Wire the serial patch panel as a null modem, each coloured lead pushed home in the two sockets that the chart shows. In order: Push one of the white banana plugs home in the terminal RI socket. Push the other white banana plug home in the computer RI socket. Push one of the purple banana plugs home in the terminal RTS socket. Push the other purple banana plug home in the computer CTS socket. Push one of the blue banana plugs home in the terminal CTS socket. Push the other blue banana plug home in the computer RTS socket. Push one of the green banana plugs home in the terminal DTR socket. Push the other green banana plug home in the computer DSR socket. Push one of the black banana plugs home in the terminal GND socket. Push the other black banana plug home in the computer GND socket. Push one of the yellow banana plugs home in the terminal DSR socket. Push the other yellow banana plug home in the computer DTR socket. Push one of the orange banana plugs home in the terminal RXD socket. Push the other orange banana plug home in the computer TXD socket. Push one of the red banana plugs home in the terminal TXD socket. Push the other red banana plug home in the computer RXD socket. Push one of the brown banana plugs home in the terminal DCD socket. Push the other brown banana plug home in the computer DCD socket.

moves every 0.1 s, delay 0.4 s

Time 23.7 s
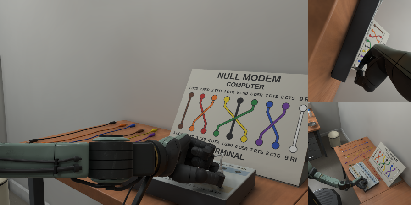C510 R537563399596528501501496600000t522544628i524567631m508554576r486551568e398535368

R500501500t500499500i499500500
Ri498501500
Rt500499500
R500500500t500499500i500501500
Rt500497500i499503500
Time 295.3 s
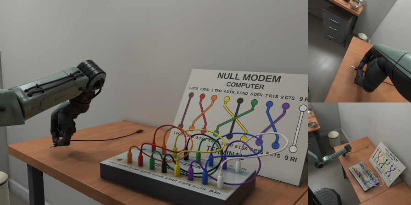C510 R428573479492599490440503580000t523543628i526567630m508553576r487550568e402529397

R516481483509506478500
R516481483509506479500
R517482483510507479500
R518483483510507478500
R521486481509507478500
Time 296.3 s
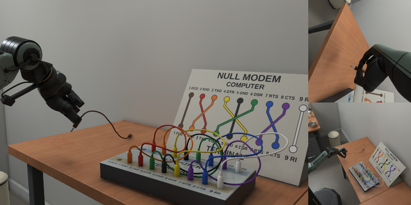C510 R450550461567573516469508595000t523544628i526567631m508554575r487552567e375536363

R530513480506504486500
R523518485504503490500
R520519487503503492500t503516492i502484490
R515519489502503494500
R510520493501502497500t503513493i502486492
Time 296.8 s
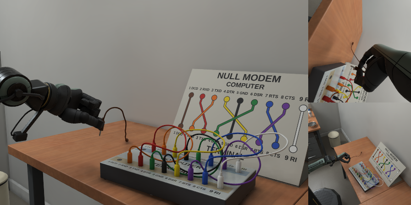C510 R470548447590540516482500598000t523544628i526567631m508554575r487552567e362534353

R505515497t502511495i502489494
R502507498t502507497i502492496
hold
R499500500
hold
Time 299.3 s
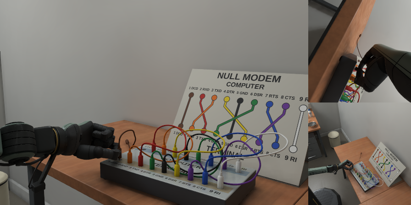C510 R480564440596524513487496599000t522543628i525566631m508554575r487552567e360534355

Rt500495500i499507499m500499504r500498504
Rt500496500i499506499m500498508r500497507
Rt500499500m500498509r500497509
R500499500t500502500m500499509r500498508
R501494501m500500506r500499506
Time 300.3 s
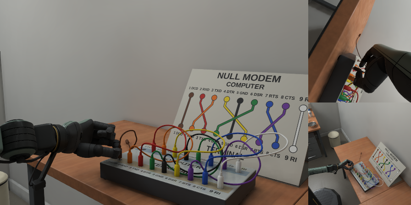C510 R480562441596524513487496599005t523539628i524574630m508552588r487548578e360534355

Rt500499501i500501501m500500501r500499501
Rt500501500i500498500
Rt499499501i499500501r500500501
Rt500503501i500496501
Rt500504501i501496501
Rt500505500i501495500
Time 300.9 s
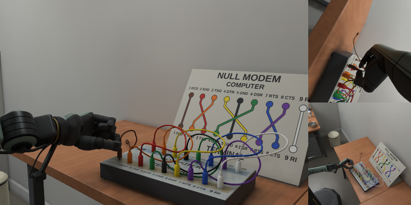C510 R481558441596524513487496599001t523541628i524571630m508552589r487548579e360534355

Rt500504500i501495500
Rt499504500i500495500
Rt500504500i500495500
Rt500504500i501495499
Rt500506499i501494498
Rt500506496i501494496r500500499
Rt501512492i502488492m500500497r500500497
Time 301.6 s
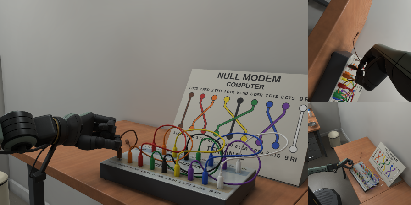C510 R481558441596524513487496599000t522546629i525565631m508552589r487548580e360534355

Rt503518488i504482487m500500496r500500496
Rt503519488
Rt502518489m500500496r500500496
Rm500500496
R500501500m500500496r500500497
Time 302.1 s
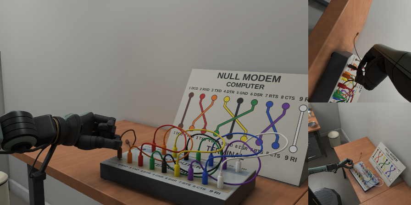C510 R481558441596524513487496599000t522547630i525563632m508552589r487549579e360534355

R500505500m500500496r500501497
R500509500m500500496r500501497
R500513500r500501497
R500516500m500500497r500501497
Rm500501497
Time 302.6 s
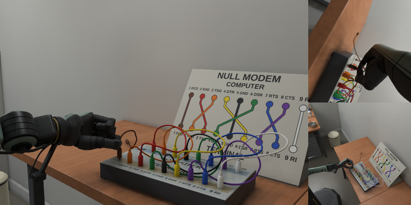C510 R481559441596524513487496599000t522548629i525562631m508553582r487549573e360534355

R499510501r500501498
Rm500501499r500502499
hold
R499509501t503517490
R499504501t502511493i502490493m500500503r500499502
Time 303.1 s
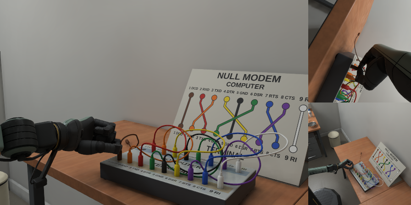C510 R481561441596523513487495599000t522549629i525562631m508553577r487550569e360534355

R499499501t501500498i500502498m500499507r500497507
R500499501t500491501i499510500m500497510r500498508
R499500501t499500500i497503500m499499510
R496498500t500497501i498504501m499500507r500499506
R492494499t500496500i499504500
R489486498500498500500t500492500i499507500
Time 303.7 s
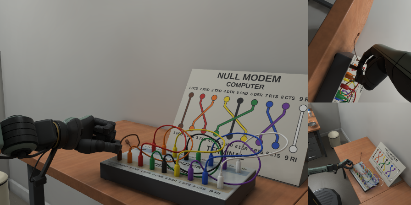C510 R481560441596524513487496599000t523548629i528563630m508553579r487551570e360534355

R489479498501497501500
R491480502503499504500
R493482506504501507500t500499500
R494483508504502508500
R495485508504502508500
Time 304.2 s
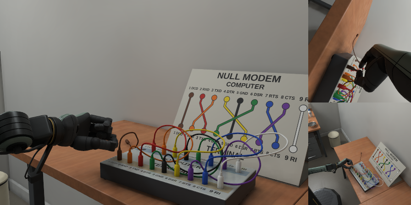C510 R478557440596524514486496599002t522541629i524572630m508552589r487548579e358533353

R497491509505504507500
R500497510505506507500
R501499511504506507500
R500500511504506507500
R500499512505506507500
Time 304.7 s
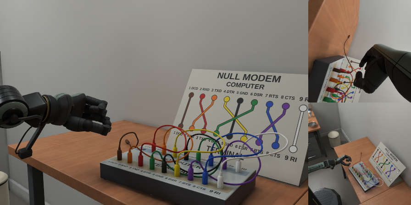C510 R473548443593534515488488599007t522537629i524575631m508552589r487548579e358533352

R501498514506507509500
R502498516507509512500
R503498519508510514500
R504497522509512515500
R504497525510513517500
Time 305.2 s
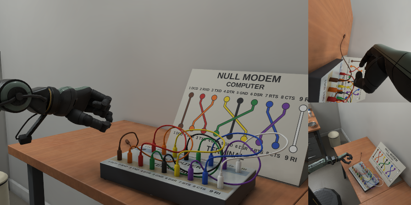C510 R473547449589545508502479598007t522537629i524575631m508552589r487548579e364534353

R503499525511513518500
R504501525511513517500
R504503526511512517500
R504504527511512518500
R505507526510513518500
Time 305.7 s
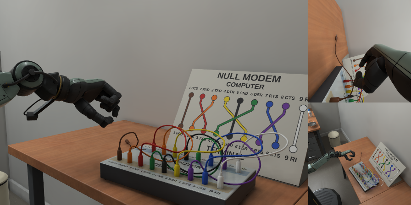C510 R475547460574567500529468590007t522537629i524575631m508552589r487548579e376536364

R505509527510513517500
R505511528510513517500
R505513528511513517500
R505514527511512517500
R505515527511512517500
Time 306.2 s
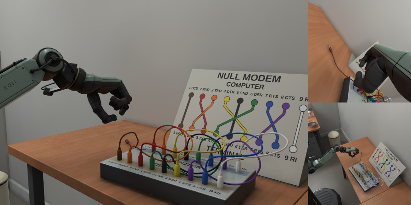C510 R476550474547588501561466571007t522537629i524575631m508552589r487548579e388535381

R505516527511513518500
R505519526510513517500
R505523525509512516500
R504523522508510513500
R503519516507507509500
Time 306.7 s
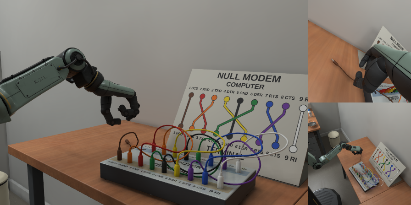C510 R478558490517598512586479547007t522537629i524575631m508552589r487548579e398531396

R501512509505504505500
R500505503502502502500
hold
hold
R499507507498500499500
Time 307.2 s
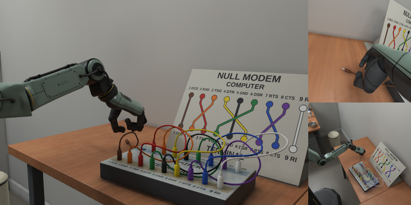C510 R479570504494596526597499526007t522537629i524575631m508552589r487548579e405525406

R497515514497500499500
R497518516497500499500
R497519514497500499500
R498516508
R499512502500500499500
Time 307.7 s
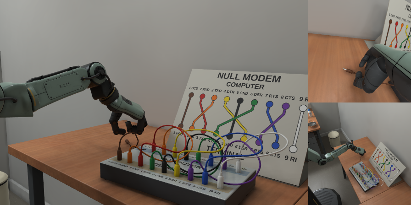C510 R479573505493596527597500524007t522537629i524575631m508552589r487548579e406524408

R500506500
hold
hold
Rt500502500i500498500
Rt500505500i500495500
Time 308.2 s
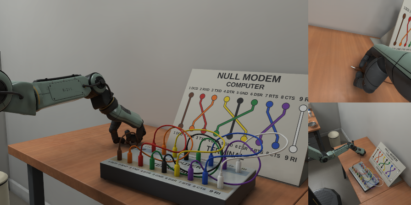C510 R478582511494597523597500524007t522537629i524575631m508552589r487548579e407521413

hold
Ri501495500
Rt500502500i501495500
Rt500497500i500499500
Rt501504498i501495497m500500499r500500499
Rt502511494i502489493m500500496r500500496
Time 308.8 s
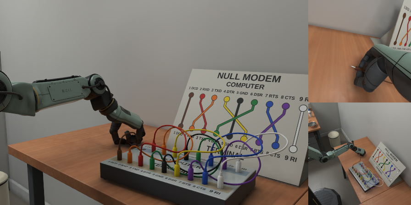C510 R478582511495597523597500524001t522541628i524572631m508552589r487548579e407521413

Rt502516492i503485491
Rt502515492m500500496r500500496
Rt502516492i503485492m500500496r500500497
Rr500500497
Rt502514494i503486493m501500496r500500497
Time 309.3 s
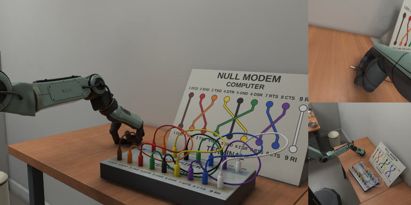C510 R478582511495597523597500524000t522543628i525568630m508552588r487548578e407521413

Rt501509496i502490495m501500496r500501497
R500499500499500500500t501506498i501494497r500501497
R500489500497498497500t501508496i501492495m500500496r500501497
R500478499495495493500m500501497r500501497
R501473494492492489500
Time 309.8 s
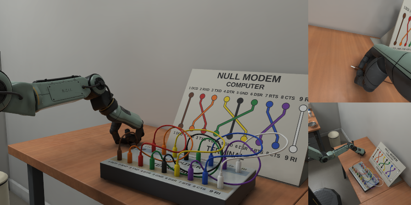C510 R478582511495597523597500524000t522544627i525567630m508552582r487549573e407521413

R502475489489489486500t501509496i501491495m500502499r500502499
R503479487488487485500t501511495i501490494
R503481486488487484500t502512494i502488493
R503482485487487483500t502514493i503486492
R503483484487487483500t502516492i503485491
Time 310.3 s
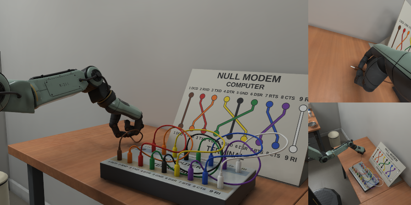C510 R478574510503599516595492531000t523544628i525567631m509553576r487550568e406522413

R503483484487488484500
R503484484487488484500t502517491i503484490
R504484484488487483500t502515492i502485491r499500499
R504484484488487483500t502516492i502483490
R504484483487487484500
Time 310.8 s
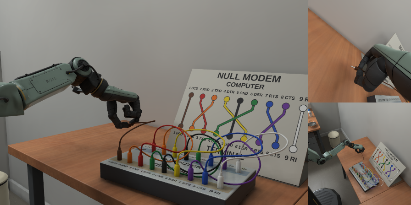C510 R481563501532595496578475557000t523544628i525567631m508554576r487552568e400526407

R504485482487487484500t503516491
R505488480488488483500
R506491477488488483500t502515492i503485490
R507494473487487484500t503516492i504484490
R508497470487487484500t503515492i503485490
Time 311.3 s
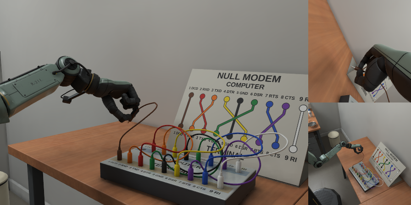C510 R485553491562577487552472581000t522544628i524567631m508554576r486552567e395531397

R509500467488488484500i502484490
R510504466488488484500
R511515467489489485500t502511494i503488493m500500499
R510527470491491487500i501489493
R508529480494495492500t501510495
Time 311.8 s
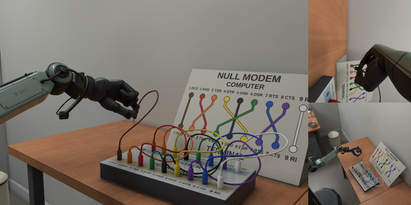C510 R489547478586550490522482596000t522544628i524567631m509554576r486552567e389535382

R505523491498498497500t500507496i499492495
R502513498
R500505500
Rt502509496
Rm500500501
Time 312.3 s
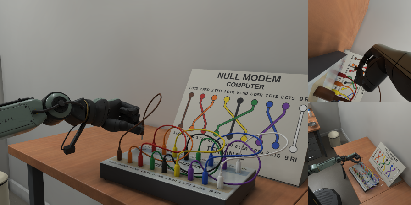C510 R495556462596527500501496600000t523544628i525567631m509554575r486552567e381536370

hold
R500503500t501509496
R499507500
R499508500
R500507500
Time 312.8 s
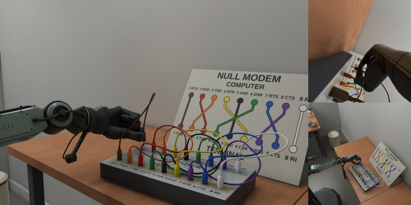C510 R495559461596527500501497600000t523544628i525567631m509554575r486552567e381536370

R500504500
hold
hold
hold
R500505500
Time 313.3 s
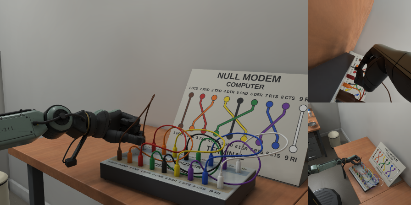C510 R495562461596527500501497600000t522544628i525567631m509554576r486552567e381536370

R500509500
R500508500t503510495i502490494
Rt502509496i502492496
R500502500t501503499i501497499
R500500500t500499500i500501500
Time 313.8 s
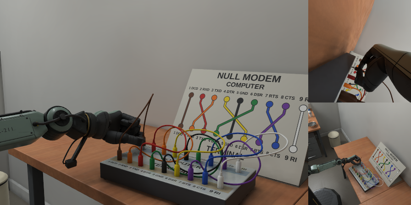C510 R495563461596527500501496600000t522544628i525567631m509554576r486552567e381536370

hold
Rt500499500i499501500
Rt500499500i499501500
Rt500497500i499503500
Rt500495500i499505500
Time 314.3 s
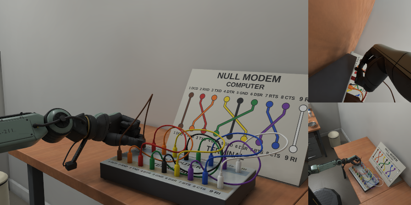C510 R495564461596527500501496600000t521543629i525567631m509554576r486552567e381536370

Rt500497500m500499502r500499502
Rt501499500m500499506r500498506
R500499500m500500507r500499507
R501494500m499500507r501499506
R502488500t500501500i500499499m499500507r501499506
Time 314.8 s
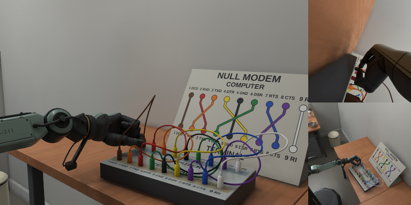C510 R495564461596527500501497600004t521540629i524571631m509554576r486552567e381536370

R502487501m500500503r501499505
R501488501t500501500m500500503r500499504
Rm500500502
R500498500
Rr500500501
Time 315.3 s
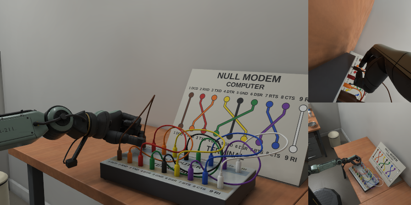C510 R496562461596527500501497600005t522539629i524573631m508553585r487550575e381536370

Rt500503500i500497500m500499502
Rt500504500i500495500
Rt500504500
Rt500504500i500495500
Rt500503500i501495500
Rt500503500i501495500
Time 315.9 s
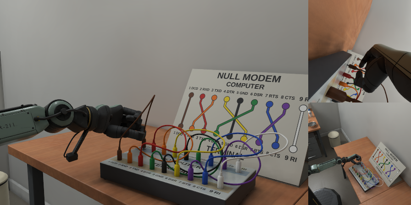C510 R496558462596527500501497600003t522540629i524572630m508553589r487549580e381536370

Rt500504500i501496500
Rt500504500i500495499
Rt500505500i500495499
Rt500506499i500498499
Rt501507496i502493496m500500498r500500499
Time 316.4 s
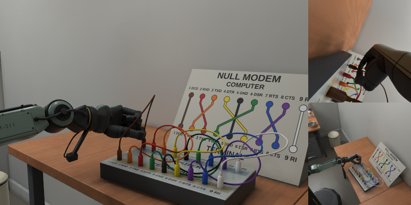C510 R496558462596527500501497600000t522546629i525565631m508552590r487549580e381536370

Rt502514491i503486491m500500496r500500496
Rt503519487i504481487
Rm500500496r500500496
Rt502517489m500500496r500500497
Rm500500496r500500497
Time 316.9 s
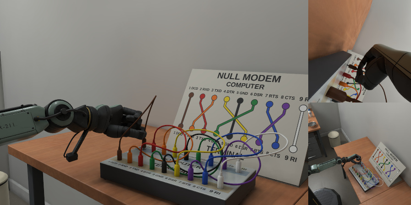C510 R496558462596527500501497600000t522548630i525564632m508552590r487549580e381536370

R500503500m500500496r500500497
R500507500m500500496r500501497
R500510500m500500496r500501497
R500515500m500500496r500501497
R500516500t503517489m500501497r500501497
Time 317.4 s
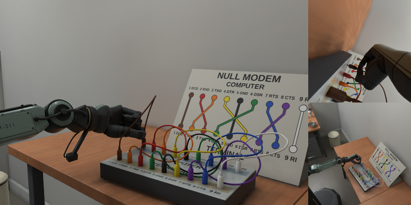C510 R496558462596527500501497600000t522549629i525563631m508552583r487549574e381536370

hold
Rm500502499r500501498
Rm500501499r500501499
hold
hold
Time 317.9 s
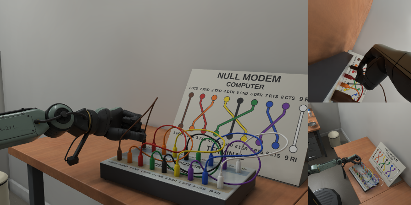C510 R496560462597526501501496600000t522549629i525563631m508553577r487550569e382536371

R500513498
hold
hold
hold
hold
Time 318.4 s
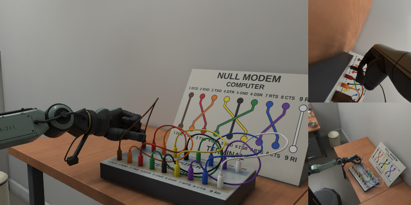C510 R496560462597526501500496600000t521549629i525563631m508554576r487551567e382536371

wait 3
R500507498t503515491i503485490m500500501r500500501
R501502498t502506495i501495495m500500502r500498505
R501501498t501494500i499507499m500499508r500500508
R500502499t501500500i500502500m500496511r500498510
R497500499t501497501i499505501m500499511r500498508
R495496500t501494501i499506501r500498505
R499496500500500500500t501489500i499509500m500501502
R505496500t500492500m500500501
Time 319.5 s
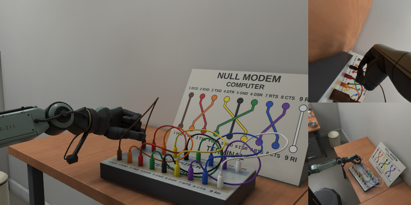C510 R496560462596527500501496600000t521547628i525565630m508554578r487550572e381536370

R506498500t500496500
R502500500500500501500i500501500
Rt500501500
Rt500503500i500498500
Rt500505500i500495500
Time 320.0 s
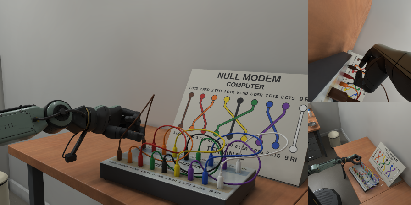C510 R496559462596527500501497600007t522538629i524574631m508552589r487548580e381536370

Ri500495500
Rt500503500i501495500
Rt500502500i501495500
Rt500503500i501495500
Rt500503500i500495500
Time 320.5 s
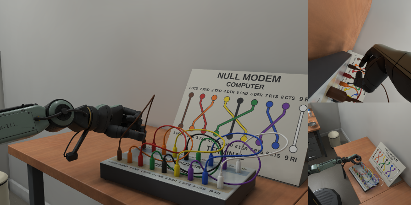C510 R496559462596528500501497600004t522539629i524574631m508552589r487548580e381536370

Rt500504500i500495500
Rt500504500
Rt500505500i501495499
R500502500t500505499i501495498
R501505500t500503499i500498499
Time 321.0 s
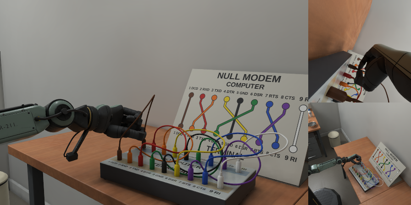C510 R496559462596528500501497600000t522544629i525566631m508552589r487548580e381536370

R500509500t501508495i501493495m500500499r500500498
R500513499t503514491i503487491m500500496r500500496
R500515499t504518489i504482488
Ri504483489m500500496r500500496
Rm500500496r500500497
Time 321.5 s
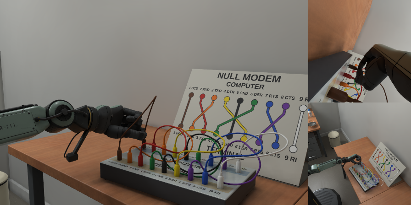C510 R496559462596528500501497600000t522546630i525564632m508552589r487548580e382536370

Rm500500496r500500497
Rm500500496r500500497
Rm500500496r500501497
Rm500500496r500501497
Rm500500496r500501497
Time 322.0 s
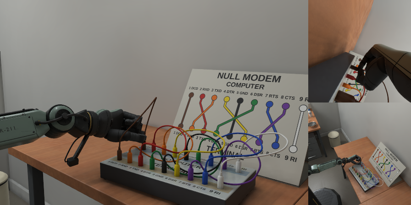C510 R496562462596527500501496600000t519549628i525562630m508552584r487548575e382536371

Rm500501497r500501497
R500507499
R500502499t504510494i502490493m500500502r500500502
R500497499t503499498i500502497m500500507r500499506
R500497499t503491501i499510500r500499507
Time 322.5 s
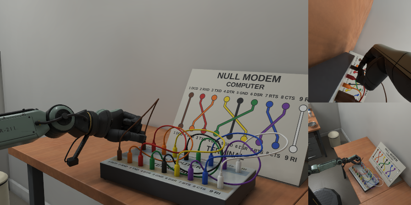C510 R496562462596527500501496600000t519549628i525562630m508552578r487549570e382536371

R499498499t502499501i497503500m500499509r500499507
R496497500t502496502i498504502m499500507r500499506
R492494500t501496501i499504501m499500506
R489488500t500493500i499507500
R486482500
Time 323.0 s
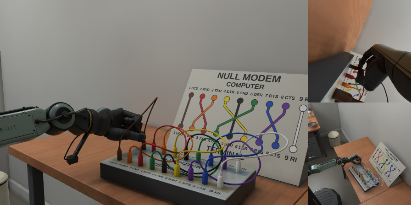C510 R496561461596528500501497600000t521547627i526565629m508553582r487549574e382536370

R478474500
R470469500
R463468500
R459471500500501500500
R459475500
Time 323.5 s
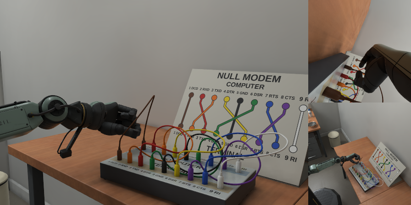C510 R491555461596528500501497600005t523539629i524574631m508553590r487548579e379536368

R463479501
R472485500
R482490500
R491495501
hold
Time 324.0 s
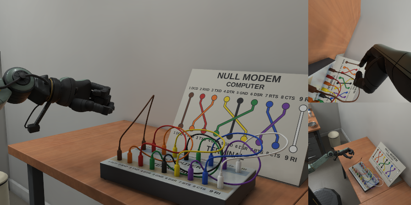C510 R471539462596528500501497600007t522538629i524575631m508553590r487548579e374536359

hold
hold
hold
hold
hold
